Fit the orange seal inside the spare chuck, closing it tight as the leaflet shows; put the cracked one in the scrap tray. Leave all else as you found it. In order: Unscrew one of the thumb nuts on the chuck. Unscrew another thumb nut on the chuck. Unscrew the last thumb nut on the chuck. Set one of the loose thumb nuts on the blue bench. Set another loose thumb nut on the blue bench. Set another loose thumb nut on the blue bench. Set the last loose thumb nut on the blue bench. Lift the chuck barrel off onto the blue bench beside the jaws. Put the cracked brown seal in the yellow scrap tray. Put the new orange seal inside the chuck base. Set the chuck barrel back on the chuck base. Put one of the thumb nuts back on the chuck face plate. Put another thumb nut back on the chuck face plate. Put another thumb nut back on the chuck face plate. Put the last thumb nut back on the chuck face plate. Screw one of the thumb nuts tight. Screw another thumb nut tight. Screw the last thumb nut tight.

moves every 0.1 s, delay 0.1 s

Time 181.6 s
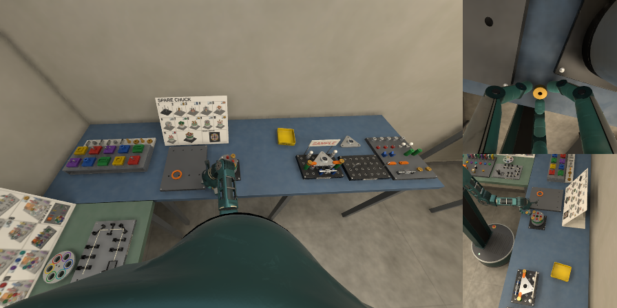C554 R479701339500600500599500483032t500475652i521512652m479512652e503640270 E508554

R500498500i501501500
R500490500
R500480500
R500468500500499500500
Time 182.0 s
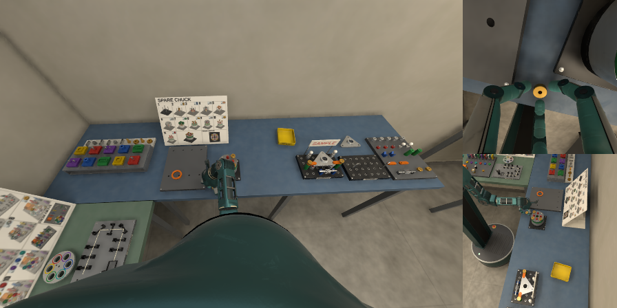C554 R479700339500600500599500483035t500474652i522513652m478513652e503640270 E508554

R501458500500498500500
R501452501500497500500
R503453506
R509459517499501500500
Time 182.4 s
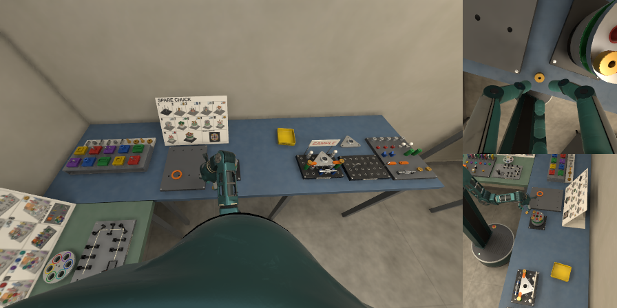C554 R479683339500600501599500486035t500474652i523513652m478513652e502640272 E508554

R515469528499503500500
R521484537499504500500
R522499539500505500500
R518509531500504500500
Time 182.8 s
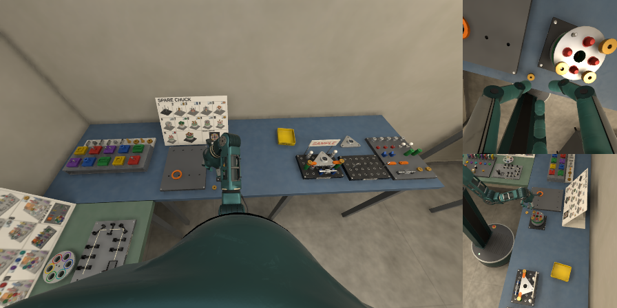C554 R485669350500600500599500483035t500474652i523513652m478513652e504634284 E508554

R512515520
R505517509501501500500
R501514502
R500508499
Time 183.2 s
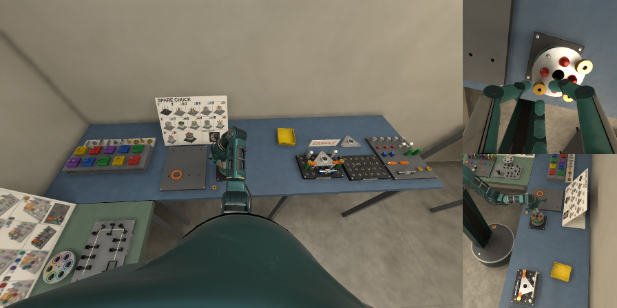C554 R491675359500600499598500479035t500474652i523513652m478513652e506630291 E508554

hold
R500500500
hold
Rt500504500i498499500m502499500
Rt500505500i497498500m503498500
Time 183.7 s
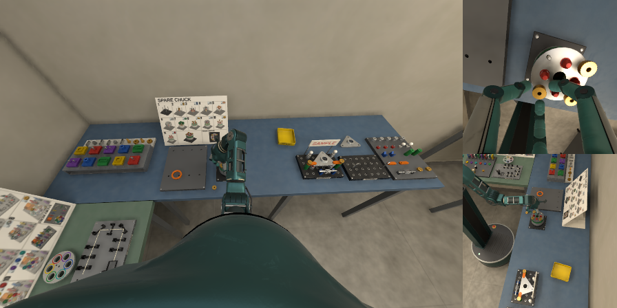C554 R491677359500600500598500479035t500474652i523513652m478513652e506630290 E508554

Rt500505500
Rt500505500i497498500m503498500
Rt500505500i497498500m503498500
Rt500503500i497498501m503498501
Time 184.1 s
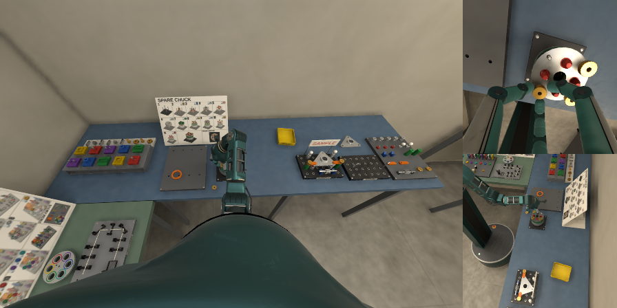C554 R491677359500600500598500479027t500480653i520511652m481511652e506630290 E508554

Rt500499500i497498501m503498501
Ri496498500m504498500
R500498500t500503499i498499499m502499499
R500493500t500509497i492495496m508495496
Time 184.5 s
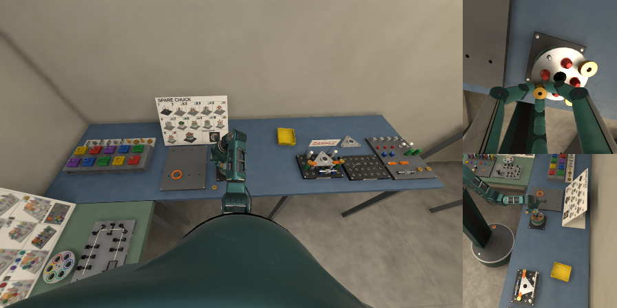C554 R491677359500600500598500479023t500480653i517510653m483510653e506630290 E508554

R502487499t500513494i486492492m514492492
R509483494500502500500t500514493i483490490m517490490
R518484488500505500500
R529490481500509500500t500513494m516491491
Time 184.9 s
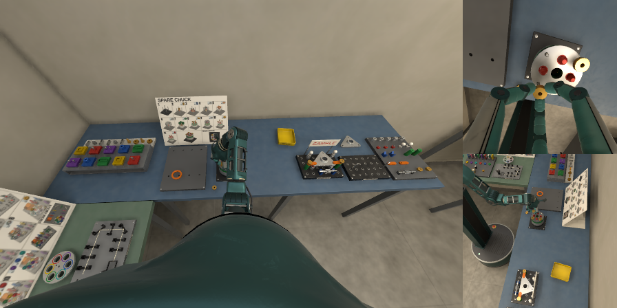C554 R492672358500600500597500477019t500483652i516509652m484509652e507630290 E508554

R538496475500512500500
R541499473499513500500i484491491
R540504473499513500500
R535516477500512500500
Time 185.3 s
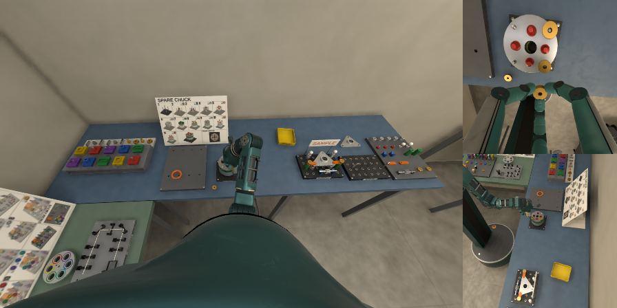C554 R507669349499600500593501462019t500483652i516509652m485509652e512635281 E508554

R528529482500511499500
R515540490499507499500
R505546496499504499500
R501544499
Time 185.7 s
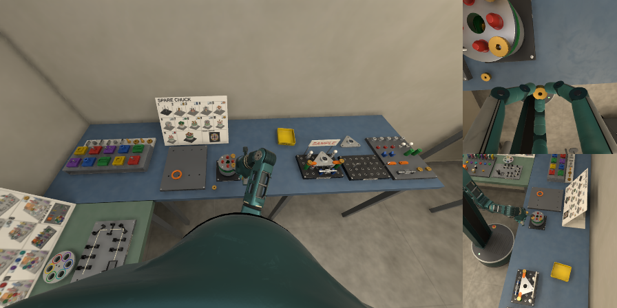C554 R519681341499600500586500448019t500483652i516509652m485509652e514639271 E508554

R500539500501502500500
R500528500
R500519500i483492491m516492491
R500513500i483492491m517492491
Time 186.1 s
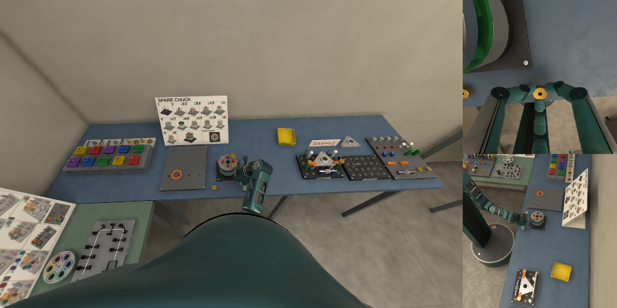C554 R519697340499600500584500446019t500483652i516509652m485509652e514640268 E508554

R499509500i483492491m517492491
R499505500i483492491m517492491
Ri483492491m517493491
Ri483492491m517493491
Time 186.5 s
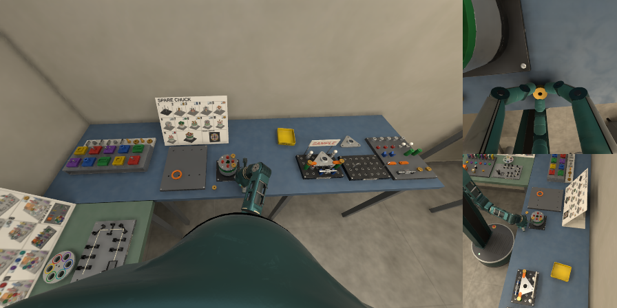C554 R519702341500600500584501446019t500483652i516509652m485509652e513640268 E508554

Ri483492491m517493491
Rt500509497i489495495m511495495
Rt500502499i497499499m503499499
Rt500499500i501500500m499500500
Ri501501500m499501500
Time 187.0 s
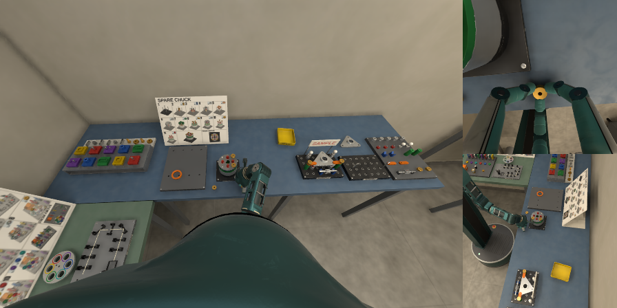C554 R519702341500600500584501446020t500482653i516509652m484509652e513640268 E508554

Rt500498500i501501500m499501500
Rt500498499i502501499m498501499
Rt500493500i505503500m495503500
Rt500494500
hold
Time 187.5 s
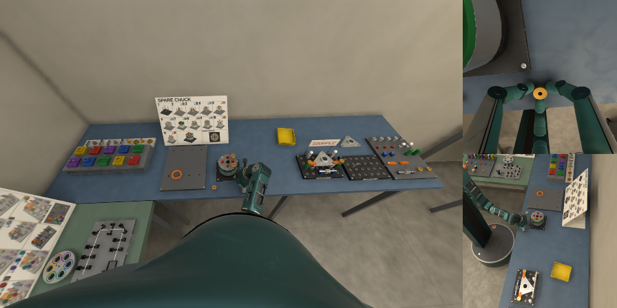C554 R519701341500600500584501446027t500478652i519511652m481511652e513640268 E508554

hold
R500498500
R500490500
R500480500500501500500
